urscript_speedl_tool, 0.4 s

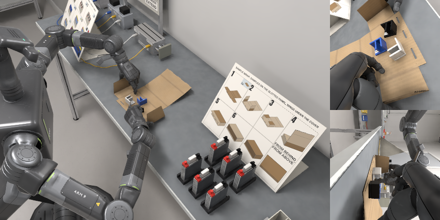R -110 1015 936, 32 54 78, -80 -29 53, 74, tips 15 -15 122, 15 106 124, 6 44 74, -10 40 66, -22 39 59. L -177 1035 1135, -6 100 7, -75 -9 66, 50, tips 15 -1 125, 14 -90 125, 6 -43 75, -10 -41 66, -21 -40 59. Base. Camera 1055, 0 72 69, 100 0 0

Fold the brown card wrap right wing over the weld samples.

speedl(in_tool([-0.026, 0.045, -0.005, 0.00, 0.00, 0.00]), a=5) # right
rq_move(95) # right
set_thumb([0.000, 0.007, 0.003]) # right
set_index([0.000, 0.000, 0.000]) # right
set_middle([0.000, 0.000, 0.000]) # right
set_ring([0.000, 0.000, 0.000]) # right
set_little([0.000, 0.000, 0.000]) # right
speedl(in_tool([-0.001, 0.000, 0.002, 0.00, 0.00, 0.00]), a=5) # left
rq_move(112) # left
set_thumb([-0.002, 0.000, 0.000]) # left
set_index([0.003, -0.005, 0.001]) # left
set_middle([0.000, 0.000, 0.000]) # left
set_ring([0.000, 0.000, 0.000]) # left
set_little([0.000, 0.000, 0.000]) # left
set_base([0.000, 0.000, 0.000])
